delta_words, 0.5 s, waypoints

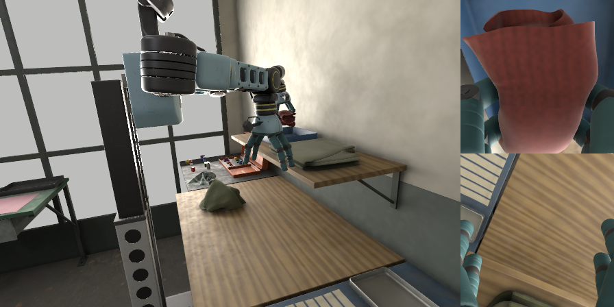R 93 208 675, 0 100 0, -72 0 70, 112, tips 19 -66 131, 19 66 131, -19 66 131, -19 -66 131. L 252 163 1192, 15 99 4, -98 15 -12, 19, tips 19 18 131, 19 -17 131, -19 -19 131, -19 18 131. Base. Camera 589, -2 25 97, 100 8 0

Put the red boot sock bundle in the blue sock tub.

R left 1t500500500i500500500m500500500r500500500 L left 1 close 1t500500500i500501499m500501500r500499500 B504504500
